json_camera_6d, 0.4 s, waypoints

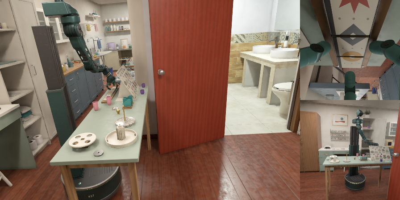R -393 -139 2078, 9 68 73, -87 -30 39, 61, tips 0 -41 152, 36 21 152, -29 17 151. Base. Camera 601, -7 -94 -34
{"arm": {"position": [-0.393, -0.139, 2.078], "rotation": [-0.484, 0.669, -0.563, -0.870, -0.303, 0.388], "gripper": 0.061, "thumb": [0.000, -0.041, 0.152], "index": [0.036, 0.021, 0.152], "middle": [-0.029, 0.017, 0.151]}, "base": [0.000, 0.000, 0.000]}

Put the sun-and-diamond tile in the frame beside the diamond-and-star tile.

{"arm": {"position": [-0.394, -0.145, 2.075], "rotation": [-0.485, 0.665, -0.568, -0.870, -0.302, 0.390], "gripper": 0.067, "thumb": [0.000, -0.042, 0.152], "index": [0.037, 0.021, 0.152], "middle": [-0.036, 0.020, 0.152]}, "base": [0.000, 0.000, 0.000]}
